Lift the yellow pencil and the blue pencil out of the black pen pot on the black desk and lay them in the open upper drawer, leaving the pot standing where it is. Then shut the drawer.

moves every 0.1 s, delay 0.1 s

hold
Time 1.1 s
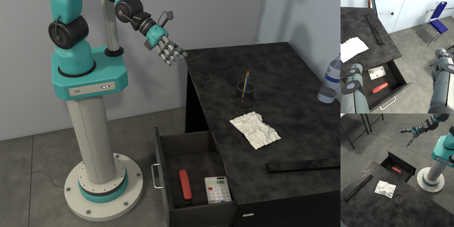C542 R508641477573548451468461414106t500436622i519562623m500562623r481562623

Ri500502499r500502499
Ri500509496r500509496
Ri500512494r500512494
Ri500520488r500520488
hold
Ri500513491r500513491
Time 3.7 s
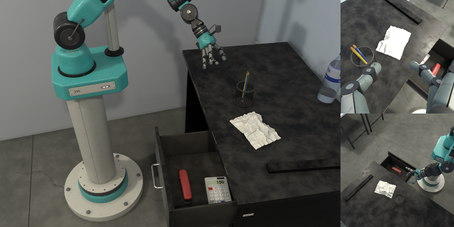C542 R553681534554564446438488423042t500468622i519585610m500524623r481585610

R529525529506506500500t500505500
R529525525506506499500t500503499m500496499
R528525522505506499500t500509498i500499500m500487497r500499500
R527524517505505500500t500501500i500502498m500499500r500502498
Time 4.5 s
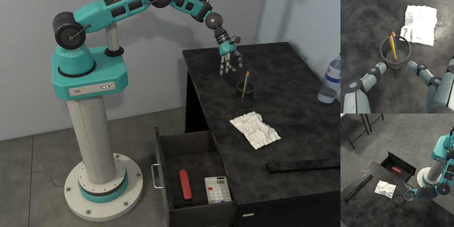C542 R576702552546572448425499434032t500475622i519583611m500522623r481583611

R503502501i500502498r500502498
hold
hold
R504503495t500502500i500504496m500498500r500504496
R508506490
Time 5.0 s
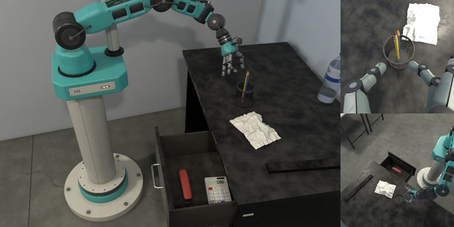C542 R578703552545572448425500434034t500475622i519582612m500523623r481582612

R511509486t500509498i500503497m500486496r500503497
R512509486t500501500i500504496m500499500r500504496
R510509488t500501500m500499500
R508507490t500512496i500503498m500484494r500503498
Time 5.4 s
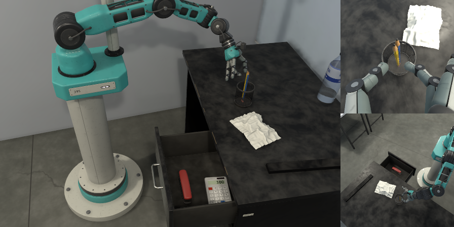C542 R582706547545573448425500434022t500479621i519582612m500516621r481582612

Rt500501501i500503497m500501501r500503497
Ri500503497r500503497
R500500500i500503497r500503497
Rt500497501
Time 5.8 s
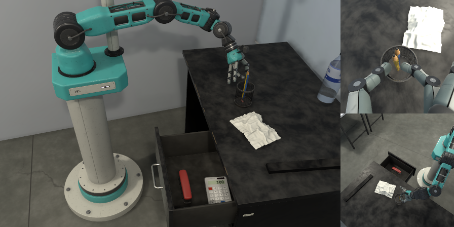C542 R584708545545572448425500434017t500482621i519584611m500514622r481584611

Rt500501500m500499500
R502500499t500505500m500495500
R504500497
R504500497t500505500m500495500
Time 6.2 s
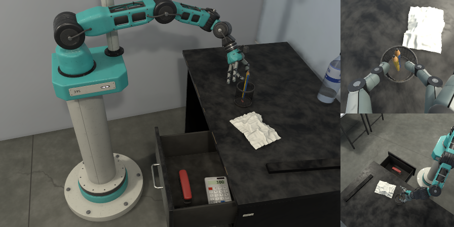C542 R585708544545572448425500434021t500481622i519586609m500517623r481586609

R503500498t500505500m500495500
Rt500505500m500495500
Rt500505500m500495500
Rt500505500m500495500
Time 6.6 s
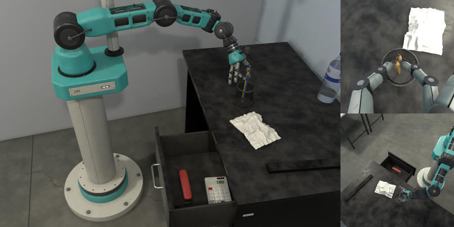C542 R586708543545572448425500434009t500487622i519586608m500511623r481586608

Rt500505500m500495500
Rt500501499m500498499
Rt500502498i500497502m500495497r500497502
Rt500504498i500496503m500493497r500496503
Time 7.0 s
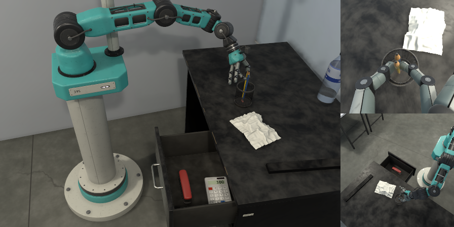C542 R586708543545572448425500434004t500490622i519586608m500509624r481586608

hold
R500498501t500505499i500498502m500495499r500498502
R498491505
R497482509i500498502m500494498r500498502
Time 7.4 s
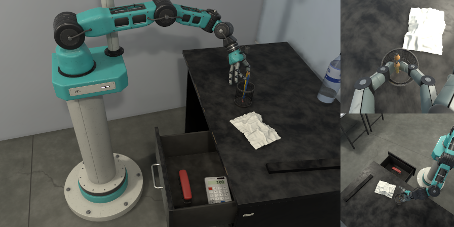C542 R586708544545572448425500434003t500490622i519582611m500508623r481582611

R498471508i500497503r500497503
R499462505
R498457504
R497457503500499501500i500500499r500500499
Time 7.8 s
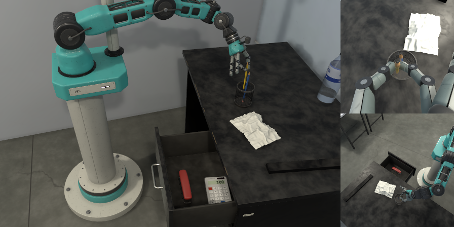C542 R585696547546572448425500434003t500490622i519581613m500508624r481581613

R492464497500496502500
R485472491500493504500
R478478486500490506500
R472486481500487507500
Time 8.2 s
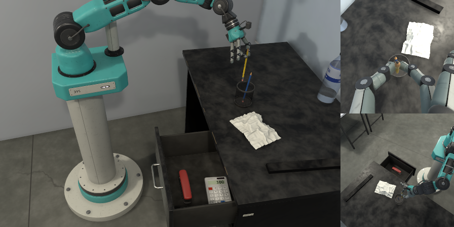C542 R581680546546574451429498430003t500490622i519578615m500508624r481578615

R467492476500485508500
R465495475500484509500
R465499473500484510500
R465504470500484509500
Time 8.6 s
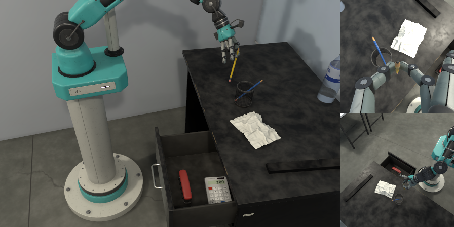C542 R568675536547579461447490416003t500490622i519577616m500508624r481577616

R465510468500484509500
R465516467500484509500
R466520465500485509500
R468523464500486508500
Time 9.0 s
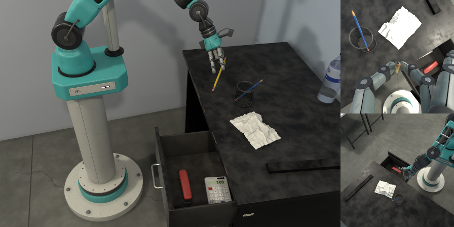C542 R554678525545584470467485407003t500491622i519577616m500508624r481577616

R469525464500486508500
R468526465500486508500
R468527465500486508500
R470528466500486507500
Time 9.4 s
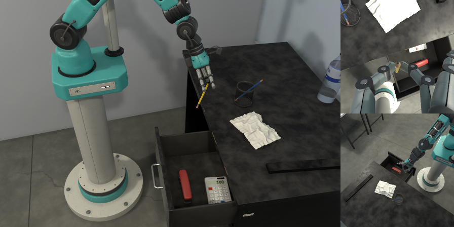C542 R537690507539590481494482402003t500491622i519577616m500508624r481577616

R472531468500487507500
R474535470500488507500
R477540474500489507500
R481544479500490506500
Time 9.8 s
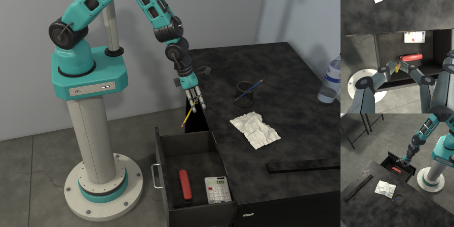C542 R525704493532594488516482403003t500491622i519577616m500508624r481577616

R486548484500491504500
R490551489500493503500
R494553493500495503500
R498552497500496503500
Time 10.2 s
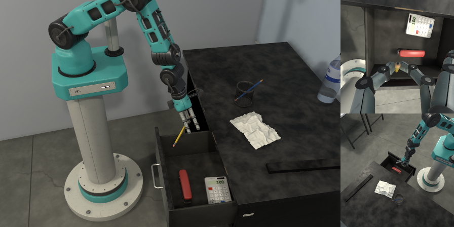C542 R518722487527596492529484406003t500491622i519577616m500508624r481577616

R500552499500496502500
R500552500500496501500
R500552500500497501500
R501552500499497502500
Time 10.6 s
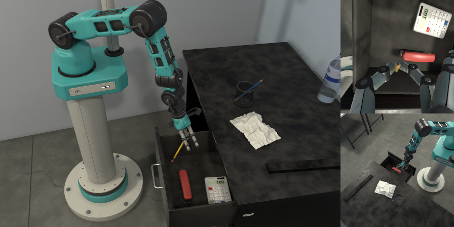C542 R517749485524597495536486408003t500491622i519577616m500508624r481577616

R505549501499497501500
R512542504500498500500
R517535505501499499500
R520531504501499498500
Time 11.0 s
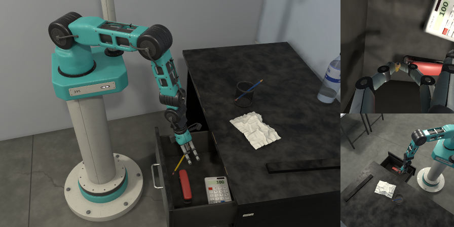C542 R520770486522597495540486409003t500491622i519577616m500508624r481577616

R519530503501499497500
R516529502
R512528500500500498500
R510526499500500498500
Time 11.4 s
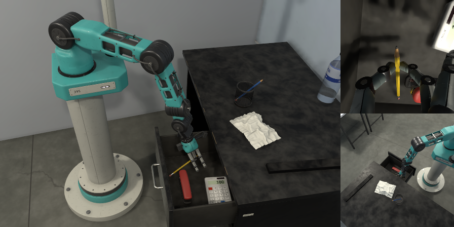C542 R528783488525597497541487410003t500491622i519577616m500508624r481577616

R507523499501500498500
R505520499
R503514499
R501506499500500499500
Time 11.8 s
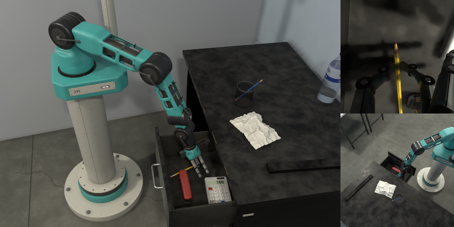C542 R531794487527596498541487410003t500491622i519577616m500508624r481577616

hold
R500500500
hold
Rt500501500i500502498m500496499r500502498
Rt500499500i500501500m500499500r500501500
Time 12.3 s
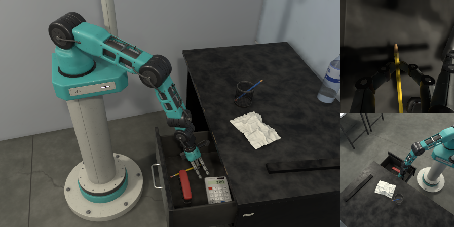C542 R532795487528596498541486410003t500491622i519577616m500508624r481577616

R499499499m500501500
R498499499t500499500
R498495499t500499500m500501500
R496487498t500499500m500501500
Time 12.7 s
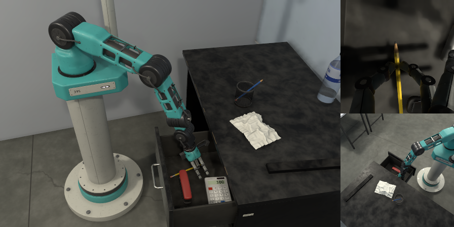C542 R531795487528596498541486410005t500489622i519577616m500510624r481577616

R492478496t500495500m500505500
R489469495t500492499i500504497m500508499r500504497
R489462495t500489499i500506495m500510499r500506495
R490457495501501499500t500489499i500507495m500510499r500507494
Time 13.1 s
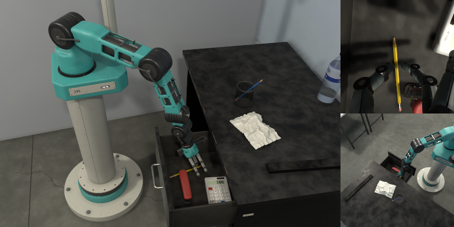C542 R528786485528596498540486410012t500486622i519578615m500513624r481578615

R493453496502503498500t500492500i500505495
R496450498503503497500r500504497
R499449500504503496500i500502498
R499448500504504496500
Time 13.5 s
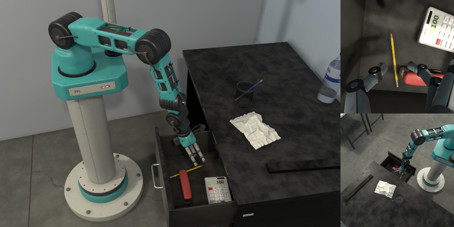C542 R525765484531595499537487408031t500477622i519583611m500522623r481585609

R500448500503504496500
R500447500503504496500
R502448501504505496500i500503497
R505449504505505495500i500503497
